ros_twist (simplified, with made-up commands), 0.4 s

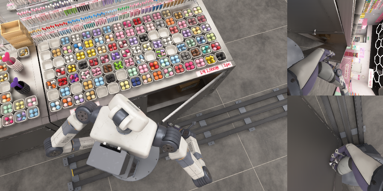R 276 -222 362, 34 90 -27, -13 -24 -96, 0, tips 13 38 121, 26 52 123, 6 49 123, -10 43 56, -22 42 51. L 133 5 568, 25 -89 38, -83 1 55, 96, tips 15 12 123, 21 -106 124, 4 -106 125, -13 -107 122, -28 -104 102. Base. Camera -108 -148 1992, 31 11 -94, 32 -95 0

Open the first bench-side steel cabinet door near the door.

right_twist: {linear: {x: -0.110, y: -0.236, z: 0.001}, angular: {x: -0.28, y: 0.11, z: 0.57}}
right_gripper: {position: 0.000}
right_thumb: {thumb_x: 0.003, thumb_y: 0.001, thumb_z: 0.000}
right_index: {index_x: 0.000, index_y: 0.000, index_z: 0.000}
right_middle: {middle_x: 0.000, middle_y: 0.000, middle_z: 0.000}
right_ring: {ring_x: 0.000, ring_y: 0.000, ring_z: 0.000}
right_little: {little_x: 0.000, little_y: 0.000, little_z: 0.000}
left_twist: {linear: {x: 0.000, y: 0.000, z: 0.000}, angular: {x: 0.00, y: 0.00, z: 0.00}}
left_gripper: {position: 0.096}
left_thumb: {thumb_x: 0.000, thumb_y: 0.000, thumb_z: 0.000}
left_index: {index_x: 0.000, index_y: 0.000, index_z: 0.000}
left_middle: {middle_x: 0.000, middle_y: 0.000, middle_z: 0.000}
left_ring: {ring_x: 0.000, ring_y: 0.000, ring_z: 0.000}
left_little: {little_x: 0.000, little_y: 0.000, little_z: 0.000}
cmd_vel: {linear: {x: 0.000, y: 0.000}, angular: {z: 0.000}}
